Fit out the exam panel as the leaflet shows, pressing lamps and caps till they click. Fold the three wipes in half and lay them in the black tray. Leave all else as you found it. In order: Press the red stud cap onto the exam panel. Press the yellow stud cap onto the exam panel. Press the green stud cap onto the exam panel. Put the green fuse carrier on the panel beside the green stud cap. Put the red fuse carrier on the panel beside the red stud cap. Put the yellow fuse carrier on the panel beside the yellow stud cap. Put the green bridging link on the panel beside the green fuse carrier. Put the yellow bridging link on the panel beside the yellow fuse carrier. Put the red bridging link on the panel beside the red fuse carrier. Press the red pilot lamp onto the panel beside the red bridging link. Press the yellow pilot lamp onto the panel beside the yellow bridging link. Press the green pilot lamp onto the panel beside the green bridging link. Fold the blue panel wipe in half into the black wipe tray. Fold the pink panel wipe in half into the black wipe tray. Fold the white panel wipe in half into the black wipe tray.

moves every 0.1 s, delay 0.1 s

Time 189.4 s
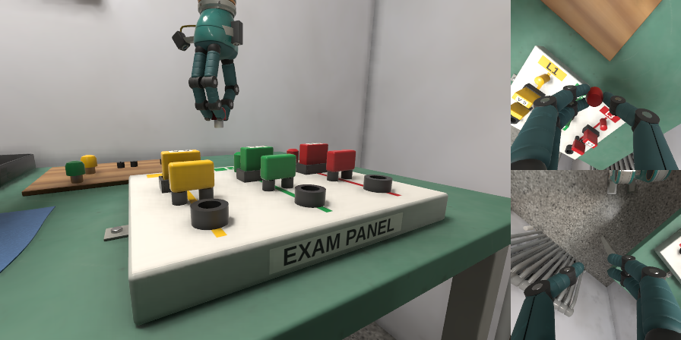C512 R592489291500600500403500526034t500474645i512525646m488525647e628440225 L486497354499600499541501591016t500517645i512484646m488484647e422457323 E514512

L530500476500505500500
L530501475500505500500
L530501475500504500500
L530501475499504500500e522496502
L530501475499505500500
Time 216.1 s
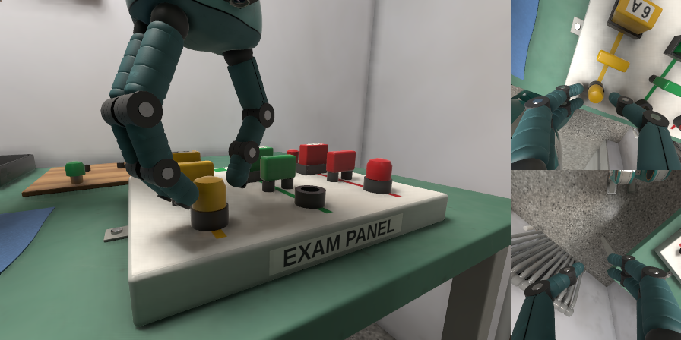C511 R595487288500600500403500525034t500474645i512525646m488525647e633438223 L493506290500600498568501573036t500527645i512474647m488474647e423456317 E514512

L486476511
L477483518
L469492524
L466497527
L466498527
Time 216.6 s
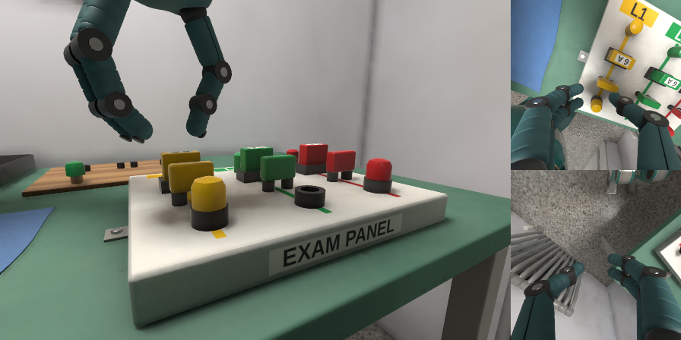C512 R595491289500600500403500525034t500474645i512525646m488525647e632442223 L480503301501600500568500573036t500527645i512474647m488474647e406457311 E514512

L467499527e466498477
L467499527e469496476
L466499527
L466500527
L466501527
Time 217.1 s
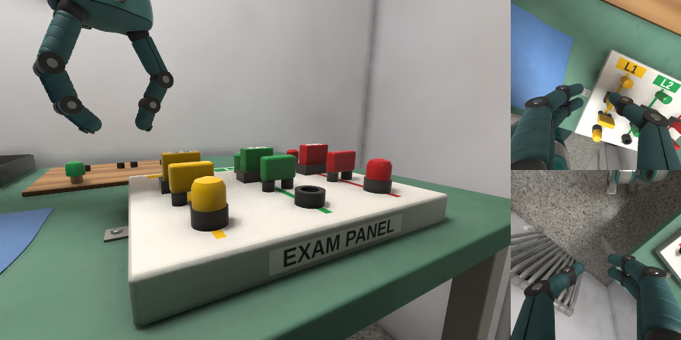C512 R595491289500600500403500525034t500474645i512525646m488525647e632442223 L463502314500600500568500573036t500527645i512474647m488474647e392456300 E514512

L467501527
L467501527
L466501527
L466501527
L467502527
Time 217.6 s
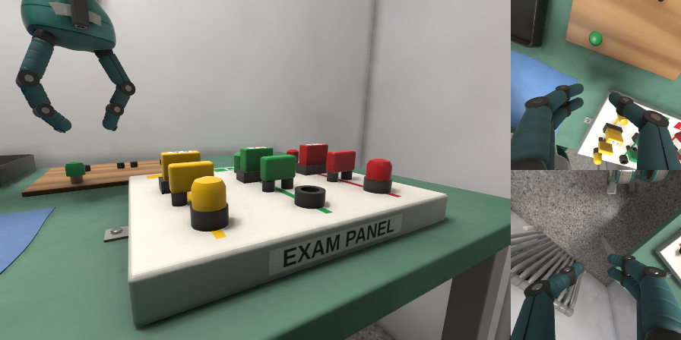C512 R595491289500600500403500525034t500474645i512525646m488525647e632442223 L442503331501600500568500573036t500527645i512474647m488474647e381455289 E514512

L469505525
L473508522
L481511515
L490513508
L496510504
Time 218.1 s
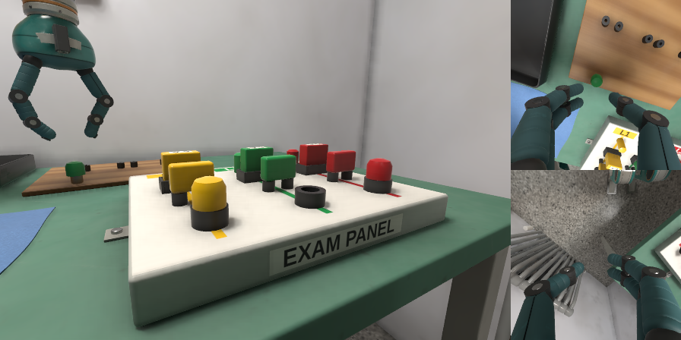C511 R595487288500600500403500525034t500474645i512525646m488525647e633438223 L430503340500600500568500573036t500527645i512474647m488474647e379452285 E514512

L498506502
hold
hold
hold
L501504500500499500500
L501508500
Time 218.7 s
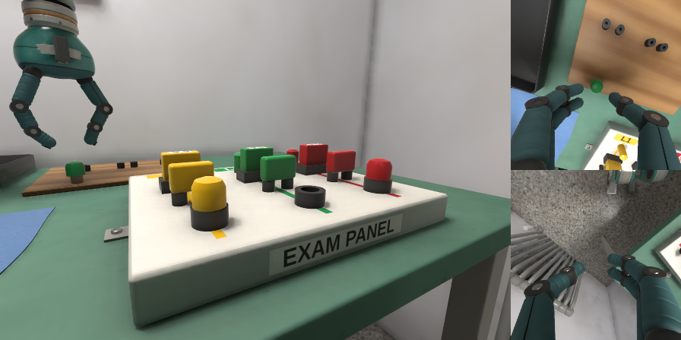C512 R595491289500600500403500525034t500474645i512525646m488525647e632442223 L429510341500600500568500574036t500527645i512474647m488474647e379456286 E514512

L501513500
L501516501
L501517501
L501516500
L501513500
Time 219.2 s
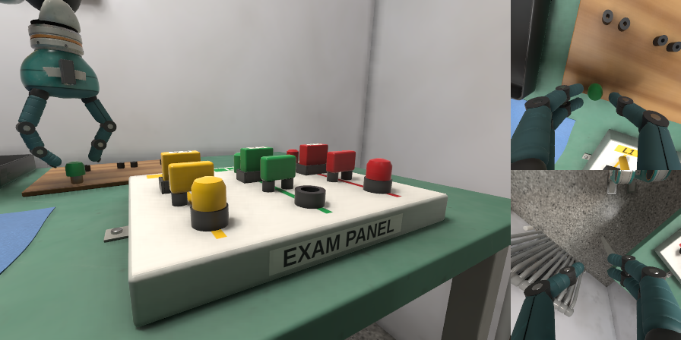C511 R595487288500600500403500525034t500474645i512525646m488525647e633438223 L430514341500600500567500574036t500527645i512474647m488474647e379454286 E514512

L500510500
hold
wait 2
L500500500
Lt500496500i500504500m500504500
Li500505500m500505500
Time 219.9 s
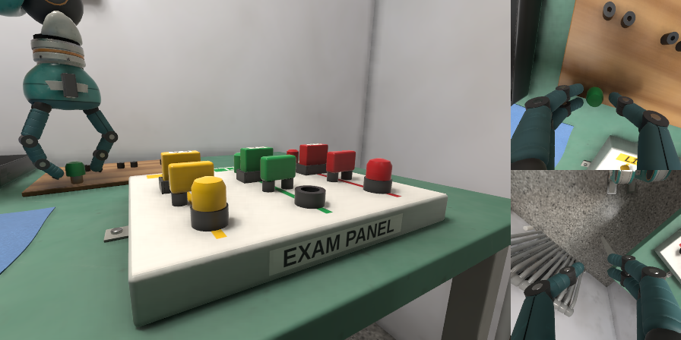C512 R595491289500600500403500525034t500474645i512525646m488525647e632442223 L430520342500600500568500574035t500527645i512475647m488475647e379459287 E514512

Lt500496500i500505500
Lt500496500i500505500m500505500
Lt500496500i500505500m500505500
Lt500496500i500505500m500505500
Lt500496500i500505500m500505500
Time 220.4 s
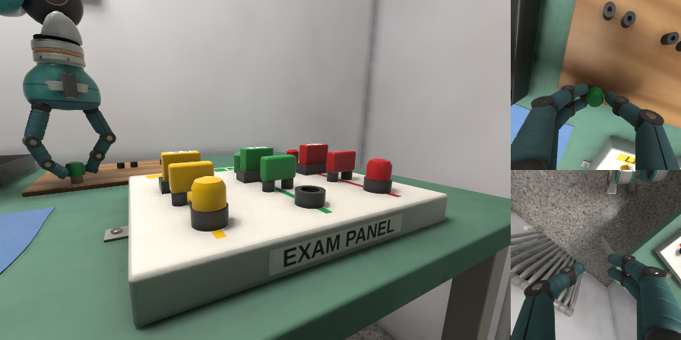C512 R595491289500600500403500525034t500474645i512525646m488525647e632442223 L430521342500600500568500574021t500520645i512482647m488482647e379459287 E514512

Lt500496500i500505500m500505500
Lt500501500i500502500m500502500
Lt500496499i500503499m500503499
Lt500492497i500506498m500505498
Lt500488496i500508497m500507497
Lm500507497
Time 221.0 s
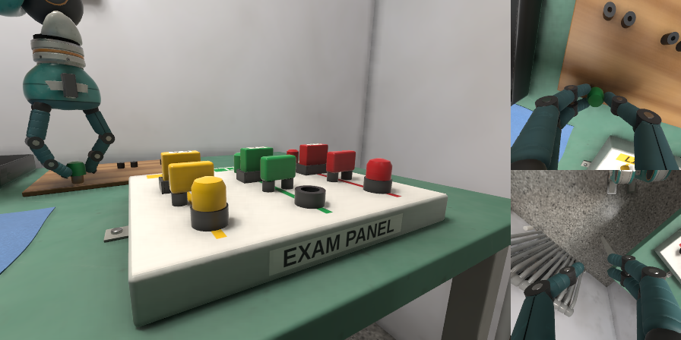C511 R595487288500600500403500525034t500474645i512525646m488525647e633438223 L430517341500600500567500574016t500518645i512485647m488485647e379455286 E514512

Lt500489496i500509497m500508497
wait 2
L500499500
L500498500
L500494500
L500490500
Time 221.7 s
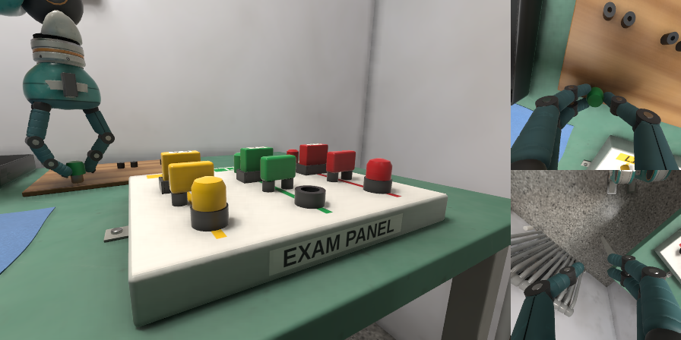C511 R595487288500600500403500525034t500474645i512525646m488525647e633438223 L430516341500600500567500574016t500518645i512485647m488485646e379455286 E514512

L500484500
L500478500e501493499
L501472500e502492500
L503469499e503494502
L512472495
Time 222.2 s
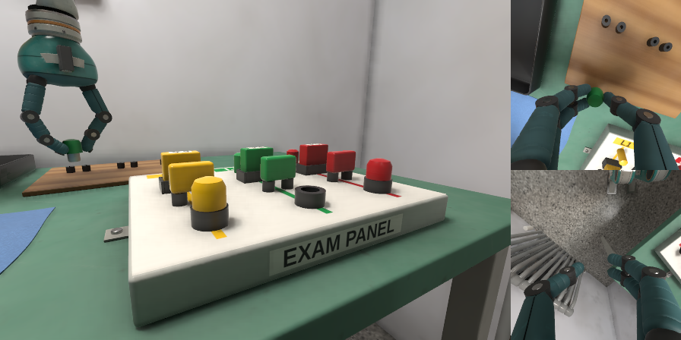C511 R595487288500600500403500525034t500474645i512525646m488525647e633438223 L430504340500600500567500574016t500518645i512485647m488485646e380452286 E514512

L522478490500501500500
L530487486
L534495484500501501500
L535499483
L536499483500501500500
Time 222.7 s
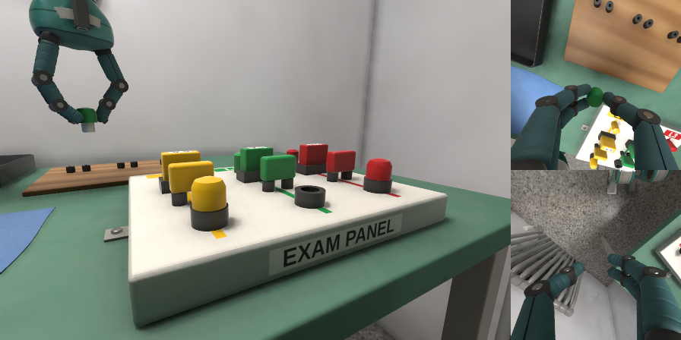C512 R595491289500600500403500525034t500474645i512525646m488525647e632442223 L444500335499600500569500573016t500518645i512485647m488485646e385456294 E514512

L535499483
L535500483500501499500e517501517
L535500483500502499500e520500518
L535499483e523499519
L535499484499501500500
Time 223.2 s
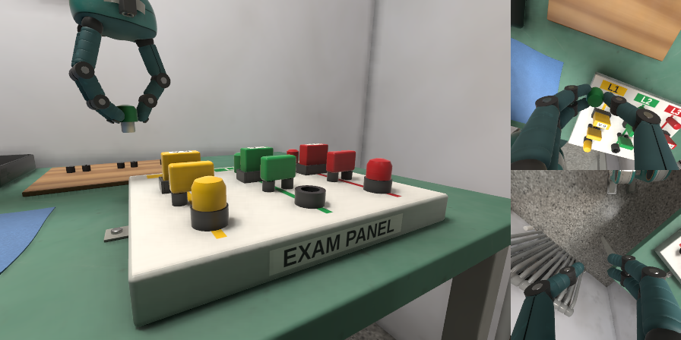C511 R595487288500600500403500525034t500474645i512525646m488525647e633438223 L464496324500600501570500571016t500518645i512485647m488485646e395453303 E514512

L535500484
L535501483500501500500
L535501483
L536501483500501499500
L535501484500502499500
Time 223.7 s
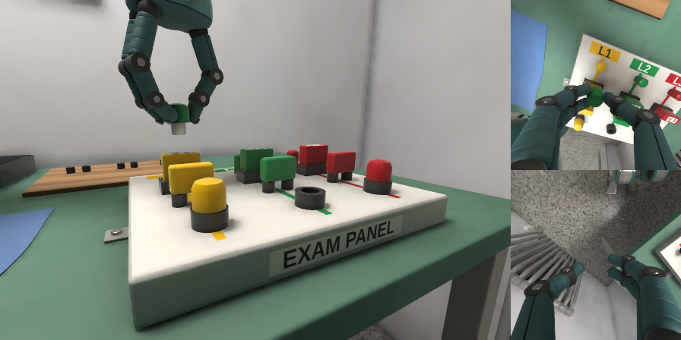C511 R595487288500600500403500525034t500474645i512525646m488525647e633438223 L483496315499600500571500570016t500518645i512485647m488485646e412454313 E514512

L535501484
L535501483e536497511
L535501483500501500500e536496509
L534502484e537498507
L532506485500501500500e535502506
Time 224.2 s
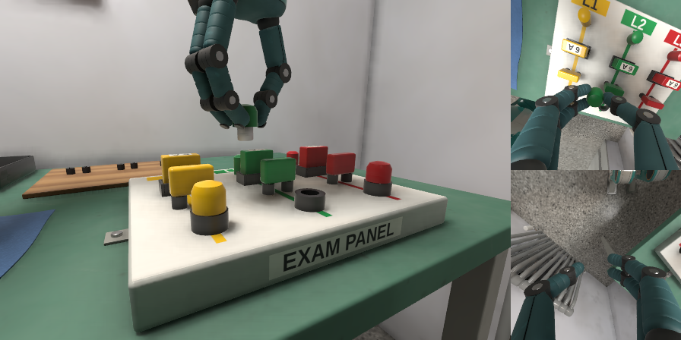C511 R595488288500600500403500525034t500474645i512525646m488525647e633438223 L502497306500600501573500568016t500518645i512485647m488485646e433454319 E514512

L528510487e529504504
L519515491500501499500e520506502
L511518495e509509502
L506515497
L503512498
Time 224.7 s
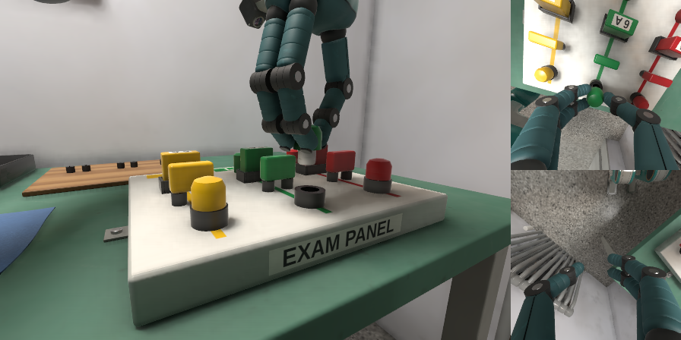C512 R595491289500600500403500525034t500474645i512525646m488525647e632442223 L514508302500600500574500567016t500518645i512485647m488485646e443460322 E514512

L501507499
hold
hold
L500500500
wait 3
L500500501499500501500
L500501501
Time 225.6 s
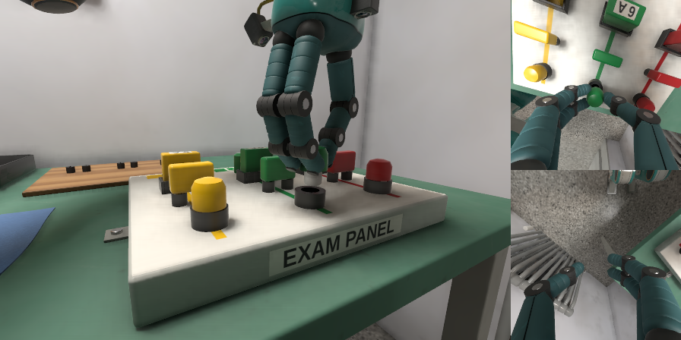C511 R595487288500600500403500525034t500474645i512525646m488525647e633438223 L514506300500600500574500568016t500518645i512485647m488485646e443458321 E514512

L499502500498500502500
L499504500
L499505501
L500505500
L500505500
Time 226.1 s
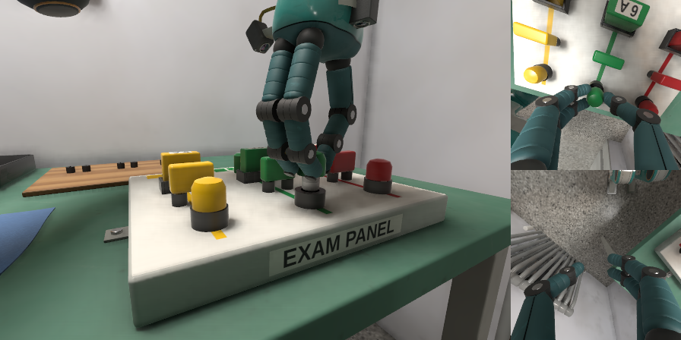C511 R595487288500600500403500525034t500474645i512525646m488525647e633438223 L514508301498600498574503568016t500518645i512485647m488485646e443459321 E514512

L500506500
L500506500
L500505500
L500505500
L500504500
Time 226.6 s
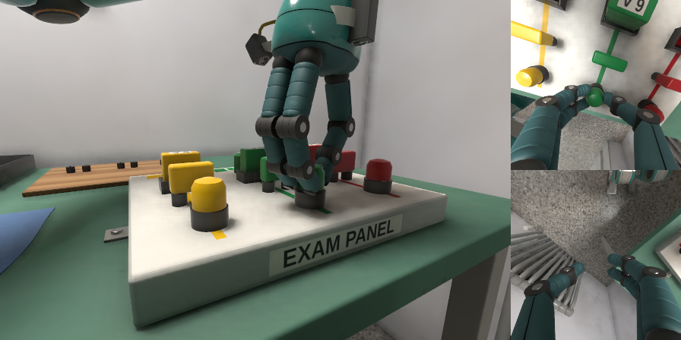C511 R595487288500600500403500525034t500474645i512525646m488525647e633438223 L514511301498600498574503568016t500518645i512485647m488485646e443460321 E514512

L500504500
L500500500
hold
hold
hold
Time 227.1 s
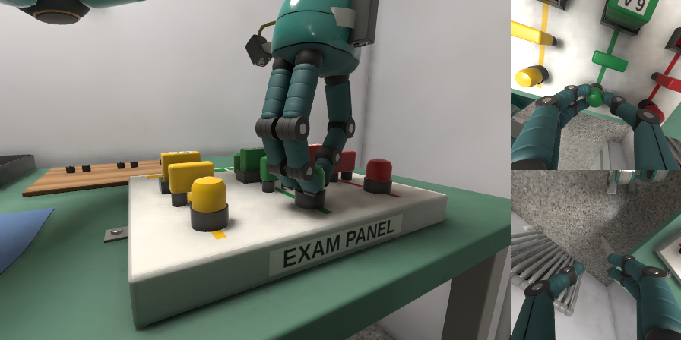C512 R595491289500600500403500525034t500474645i512525646m488525647e632442223 L514515301498600498574503567016t500518645i512485647m488485646e444464322 E514512

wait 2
L500502500t500483493i500515493m500514495
L500505500t500473486i500523489m500521491
L500507500t500471485i500525488m500523490
L500508500t500471485
L500509500t500472485
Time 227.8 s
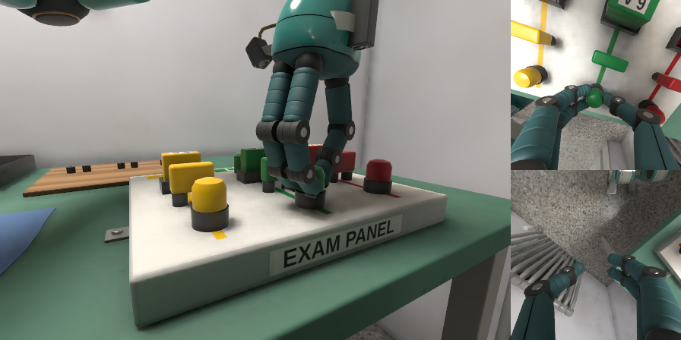C512 R595491289500600500403500525034t500474645i512525646m488525647e633442223 L514515301498600499574502567014t500516644i512486646m488485646e444465322 E514512

L500510500m500523489
L500510500t500472485i500524489
L499510500
hold
L499511500
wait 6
L500508500
L500506500
L499503500
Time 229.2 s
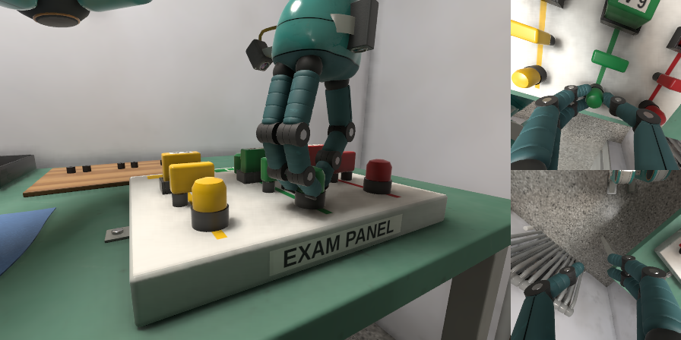C512 R595491289500600500403500525034t500474645i512525646m488525647e633442224 L514516302498600498574502567014t500516644i512486646m488485646e444465322 E514512

L499501500
L500500500
L500499500
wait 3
Lt500485494i500512496m500512496
Lt500499500i500501500m500501500
Lt500501500i500499500m500499500
Lt500502500i500498500m500497500
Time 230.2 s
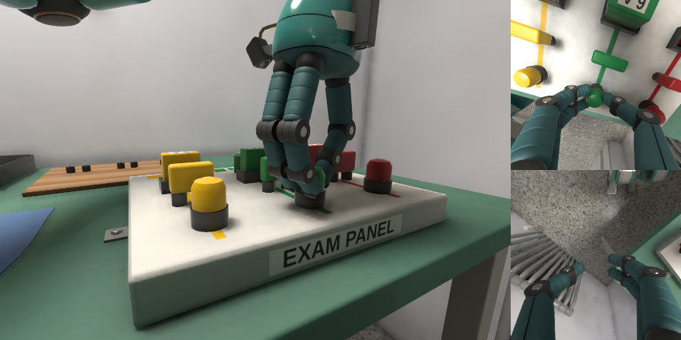C511 R595487288500600500403500525034t500474645i512525646m488525647e633438223 L514511301498600498574503568016t500518645i512485647m488484646e443461321 E514512

Lt500503499i500497499m500496499
Lt500508500i500490500m500491500
Lt500516500i500481499m500484500
Lt500512501i500485500m500487501
Li500491500
hold
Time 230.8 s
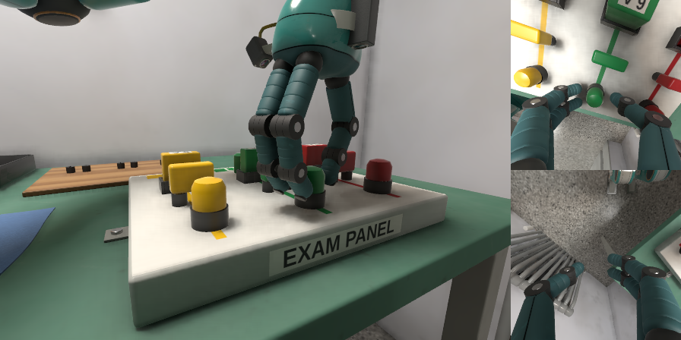C511 R595487288500600500403500525034t500474645i512525646m488525647e633438223 L514511301498600498574503568047t500533645i512468646m488469647e443461321 E514512

hold
Lt500501500
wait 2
L500497500
L500492500
L500484500
L499477500
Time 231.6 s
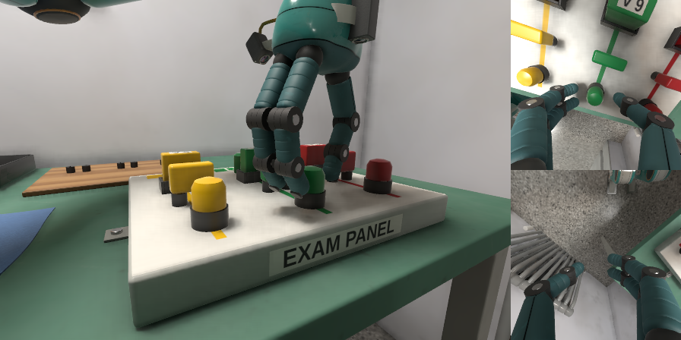C511 R595487288500600500403500525034t500474645i512525646m488525647e633438223 L514509301498600498574503568050t500534645i512467647m488467647e443459321 E514512

L497473502
L493473504500499500500
L487477506500494500500
L483482508500488500500
L478487510501486500500
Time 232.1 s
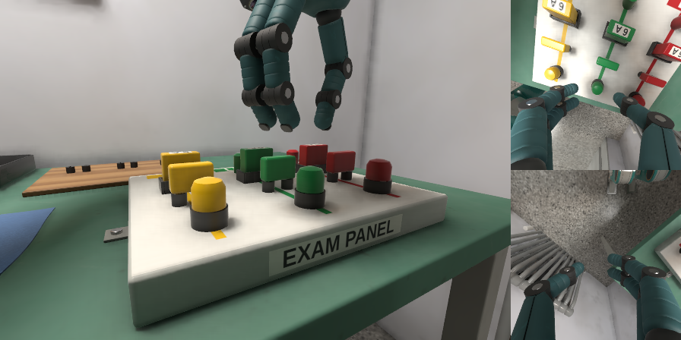C512 R595491289500600500403500525034t500474645i512525646m488525647e632442223 L510499303498600498570502572050t500534645i512467647m488467647e438456321 E514512

L475490511501486500500
L475491510501486499500
L478492510501487499500
L484494507500491500500
L491497504500495500500
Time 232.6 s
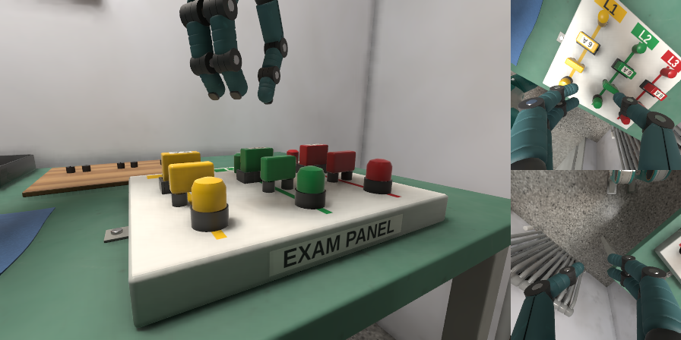C511 R595487288500600500403500525034t500474645i512525646m488525647e633438223 L497490308500600500549500587050t500534645i512467647m488467647e425450317 E514512

hold
hold
L500500500
hold
hold
B500500506
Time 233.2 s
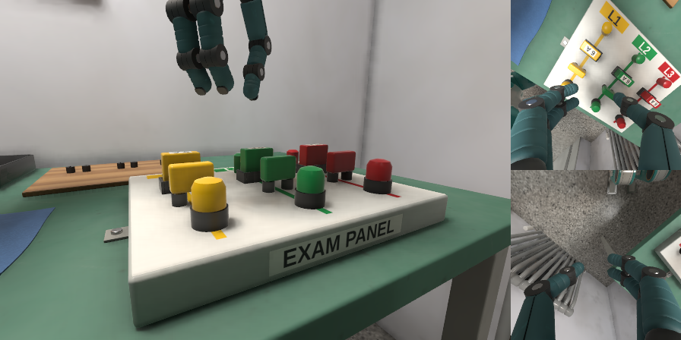C511 R595487288500600500403500525034t500474645i512525646m488525647e633438223 L496490309500600500546500589050t500534645i512467647m488467647e424450316 E514512

B500500517
B500500529
B500500540
B500500551
B500500559
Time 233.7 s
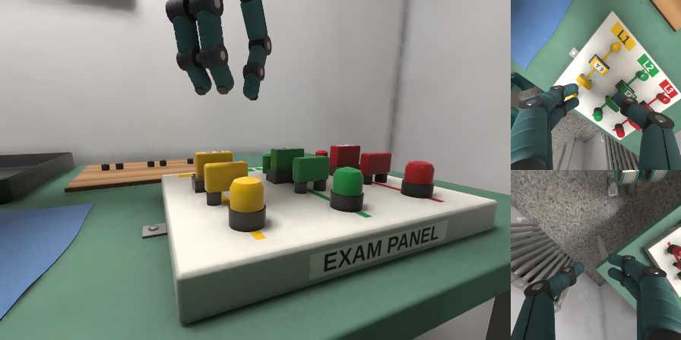C512 R589485293500600500402500521034t500474645i512525646m488525647e629437229 L489488310500600500543500590050t500534645i512467647m488467647e417448315 E514512

B500500566
B500500572
B500500576
B500500576
B500500575
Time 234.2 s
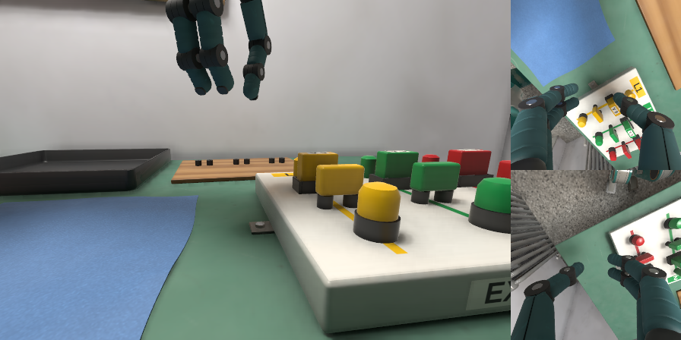C511 R587488297500600500402500519034t500474645i512525646m488525647e629439234 L487491312500600500541500591050t500534645i512467647m488467647e415451316 E514512

B500500574
B500500570
B500500563
B500500555
B500500546
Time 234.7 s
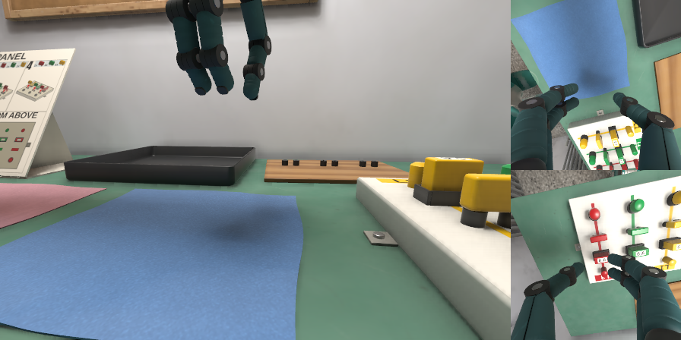C512 R591489297500600500402500520034t500474645i512525646m488525647e631440234 L491491313500600500542500591050t500534645i512467647m488467647e418451317 E514512

B500500536
B500500524
B500500512
B500501503
B500505499
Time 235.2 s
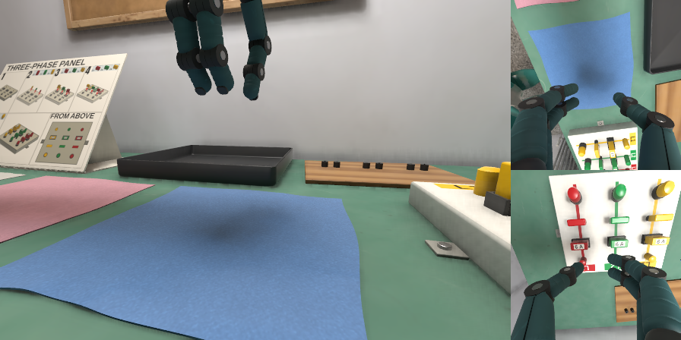C512 R594485290500600500403500525034t500474645i512525646m488525647e632436225 L495488311500600500547500589050t500534645i512467647m488467647e423448319 E514512

B500509499
B501514500
B501518501
B501522500
B501526500
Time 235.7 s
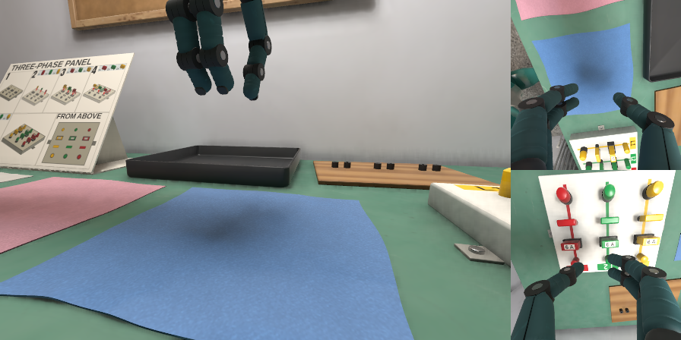C512 R592487293500600500403500525034t500474645i512525646m488525647e630438227 L493490313500600500547500588050t500534645i512467647m488467647e421450321 E514512

B502529500
B502532500
B501534500
B501536500
B502536500
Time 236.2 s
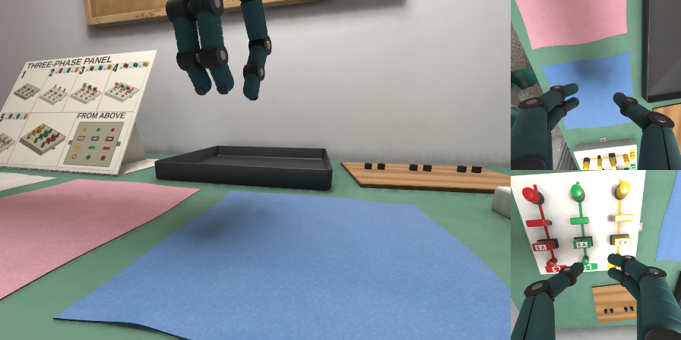C512 R591487292500600500403500525034t500474645i512525646m488525647e630438226 L492490313500600500547500588050t500534645i512467647m488467647e422450320 E514512

B502537500
B502537500
B502536500
B501535500
B501534500
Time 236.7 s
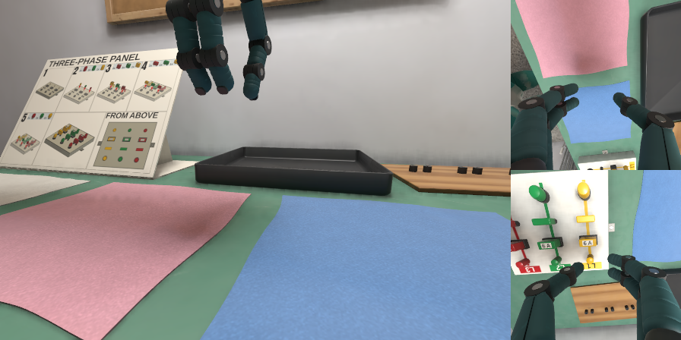C511 R591486292500600500403500526034t500474645i512525646m488525647e628437227 L492489313500600500547500588050t500534645i512467647m488467647e420449322 E514512

B502531500
B502528500
B501525500
B501521500
B501517500
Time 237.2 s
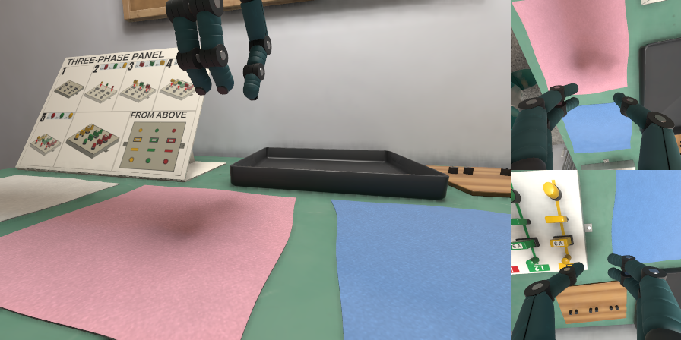C511 R590484289500600500403500525034t500474645i512525646m488525647e629435224 L491486310500600500546500589050t500534645i512467647m488467647e420446317 E514512

B500513500
B500509500
hold
hold
hold
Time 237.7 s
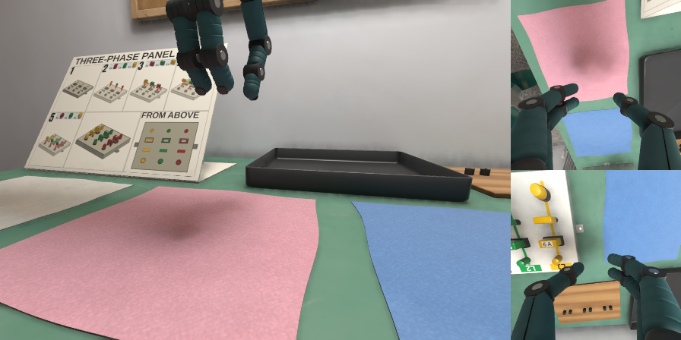C512 R594487290500600500403500525034t500474645i512525646m488525647e632438224 L495489310500600500547500589050t500534645i512467647m488467647e423449318 E514512

E496500
E476502
E446505
E417508
E404509
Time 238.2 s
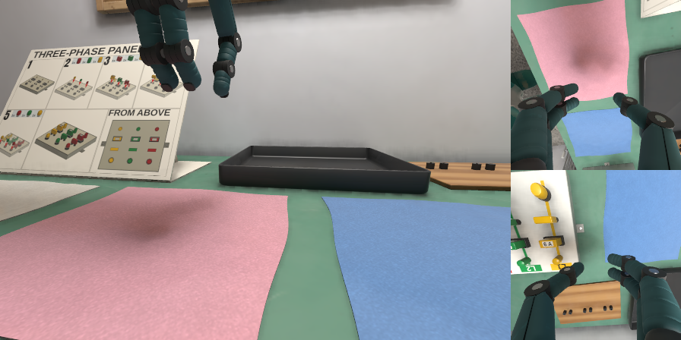C512 R587491299500600500401500516034t500474645i512525646m488525647e630442237 L486494311500600500539500592050t500534645i512467647m488467647e414454312 E504513

E413508
E442506
hold
hold
hold
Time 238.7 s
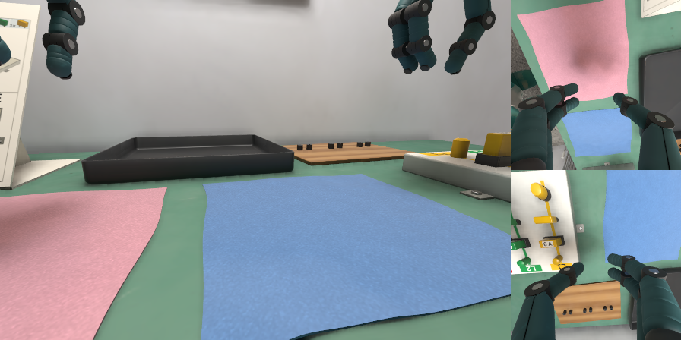C514 R554486328500600500403500477034t500474645i512525646m488525647e617437288 L457488300500600500500500600050t500534645i512467647m488467647e389448273 E486514

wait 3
Rt500496500i500504500m500503500
R500500500500499500500t500492500i500508500m500508500 L501500500
R499501499500497500500 L503501500
R498502498500496500500 L505502500500499500500
R498504497500493500500 L508503500
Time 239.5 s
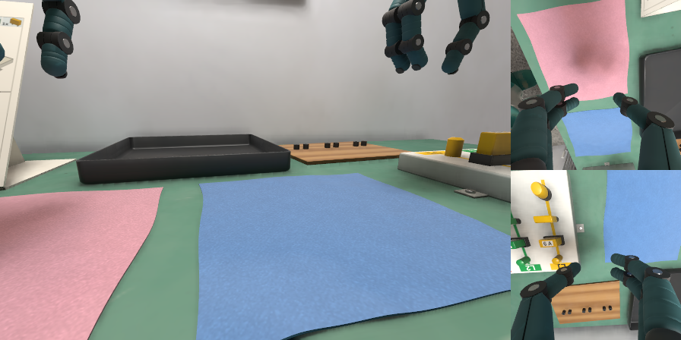C514 R552486329500600500404500473047t500467645i512532646m488532647e617437290 L457489299500600500498500600050t500534645i512467647m488467647e389448272 E486514

R497505496500490500500 L511504500500499500500
R496506494500488500500 L513505501500498500500
R496506494501486500500 L515506501
R496507493501485500500 L516506500500498500500
R495507493500485500500 L517506500500498500500
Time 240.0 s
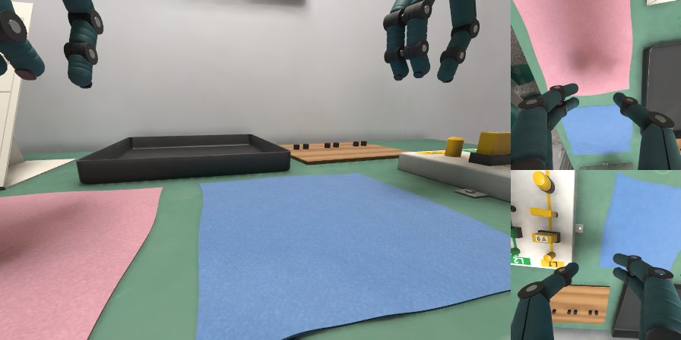C514 R550488326500600500411500455050t500466645i512533646m488533647e617437290 L462491300500600500496500600050t500534645i512467647m488467647e393449276 E486514

R495507493500484500500 L517507501500498500500
R495507494500484500500 L517507501500498500500
R495507493500484500500 L518506501500498500500
R495508493500484501500 L518506501500498500500
R495508493500484501500 L517507500501498500500
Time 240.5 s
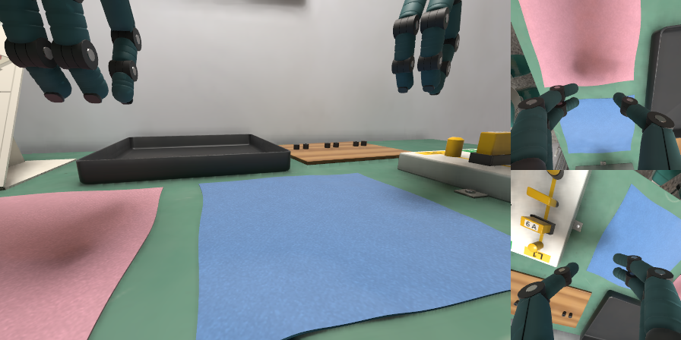C514 R548493322500600500430500428050t500466645i512533646m488533647e617438291 L473495300500600499492501600050t500534645i512467647m488467647e403450283 E486514

R495507493500484500500 L517507500501498500500
R495507493500484500500 L517506500500498499500
R495508493500484500500 L517506501500498499500
R495508493500485500500 L517507501500498500500
R495507493501484500500e498496500 L518507500500498500500
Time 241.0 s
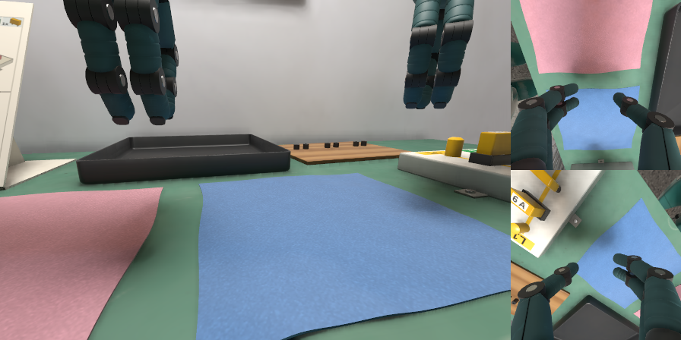C514 R545497318500600500455500411050t500466645i512533646m488533647e616439292 L482498300500600500488500599050t500534645i512467647m488467647e410451287 E486514

R496507493501484500500e498497500 L518506500500498500500
R495507493500484500500 L517507501500498500500
R496507494500484500500 L516509501500497500500
R496507495500484501500 L514511501500497500500
R497507495500485500500 L511513500500498500500
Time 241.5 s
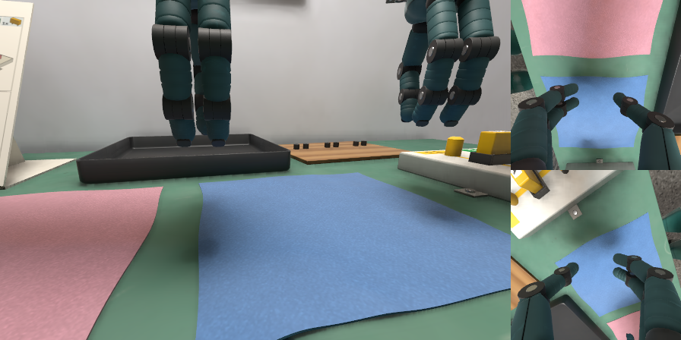C514 R543501314500600500484500401050t500466645i512533646m488533647e615438293 L492502301500600500483500599050t500534645i512467647m488467647e419453291 E486514

R497507496500485500500 L508516500500498500500
R496511495500485500500 L505517500
R496517494500487500500 L502516500501498499500
R497523495500489500500 L500514499
R498525498500491500500 L500512500500499500500
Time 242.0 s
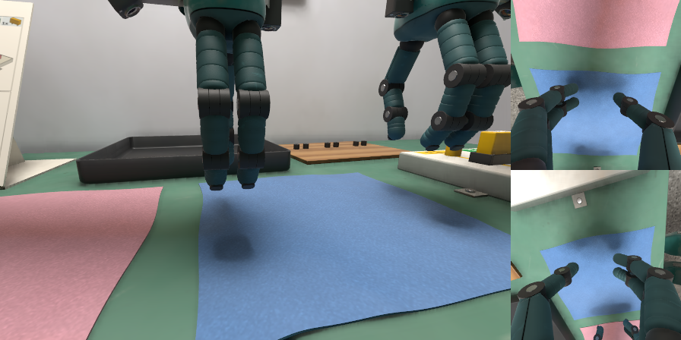C514 R541508311500600500511500401050t500466645i512533646m488533647e614440295 L495511301500600500479500598050t500534645i512467647m488467647e420458292 E486514

R500520500500493500500 L500509500
R500514500500495500500 L500506500500499500500
R500508500501497500500 L500504500
R500503500
R500501500
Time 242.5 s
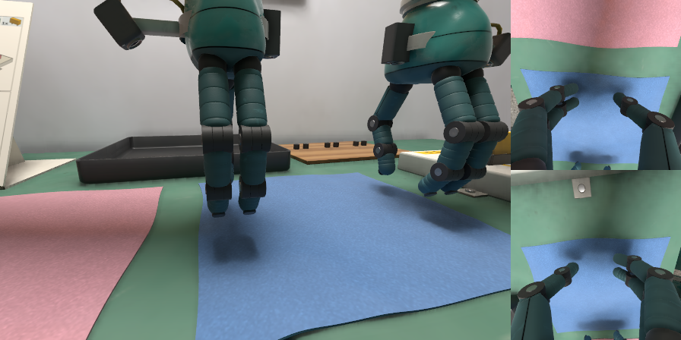C514 R540516311500600500522500402050t500466645i512533646m488533647e613442297 L495515301500600500478500598050t500534645i512467647m488467647e420459292 E486514

hold
hold
hold
R500501500 L500502500
R501504500 L500505500
R501507500 L500507500
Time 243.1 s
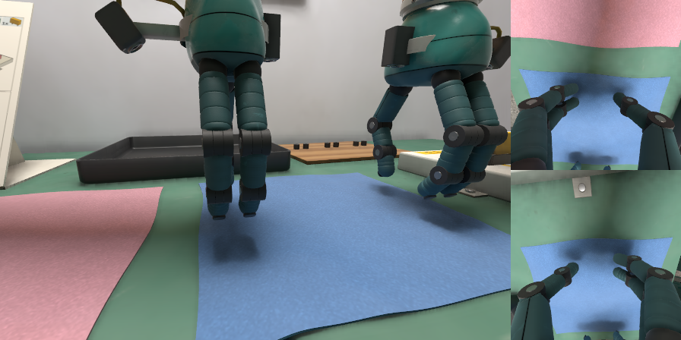C514 R540517311500600500522500402050t500466645i512533646m488533647e613442297 L495516301500600500478500598050t500534645i512467647m488467647e420460293 E486514

R500507500 L500507500
R499507500 L500507500
R500507500 L500507500
R500506500 L500506500
R500504500 L500504500
